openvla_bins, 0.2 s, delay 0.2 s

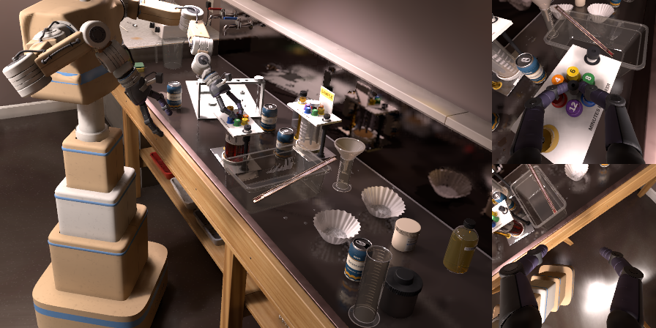R -235 -122 1550, 50 70 51, -14 64 -75, 84, tips 0 -51 146, 0 50 146. L -33 -185 2019, 57 82 -5, -59 37 -71, 12, tips 0 14 146, 0 -15 147. Base. Camera 1059, 7 -86 -50

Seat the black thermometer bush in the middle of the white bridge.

128 128 128 128 128 128 171 128 128 128 128 128 128 128 128 128 128 128 128 42 128 128 128 128 128 128 128 128 128
